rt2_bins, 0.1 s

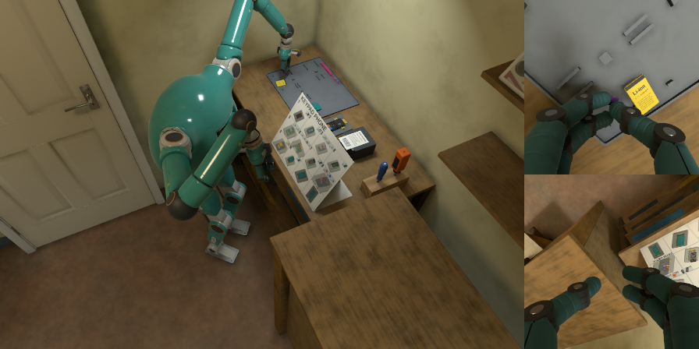R 391 -256 1236, 26 2 -97, -23 97 -4, 22, tips 0 -20 145, 12 19 146, -12 19 147. L 151 641 886, -2 -2 -100, 4 -100 1, 0, tips 0 6 145, 12 -9 147, -12 -5 146. Base. Camera 669 -943 2275, -23 53 -82, 93 35 -3

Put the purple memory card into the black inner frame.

0 128 128 128 128 128 128 210 128 128 128 128 128 128 128 128 128 137 121 130 128 128 128 254 128 128 128 128 128 128 128 128 128 128 128 128
